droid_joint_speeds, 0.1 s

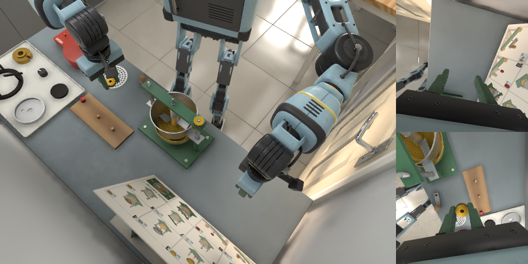R joints 109 38 -102 105 -87 81 3, 449 -166 201, 1 0 -100, 89 -45 0, 27. L joints 91 34 -81 61 80 -89 95, 593 307 153, 0 1 -100, 93 -36 0, 60. Torso joints 502. Base. Camera 832 217 884, -42 -11 -90, -32 95 3

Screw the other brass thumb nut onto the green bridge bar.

[0.07, -0.20, 0.14, 0.00, 0.11, 0.11, -0.52, 0.99, 0.00, -0.01, 0.00, 0.00, 0.00, 0.00, 0.00, 0.46, -0.001, 0.000, 0.000, 0.00]
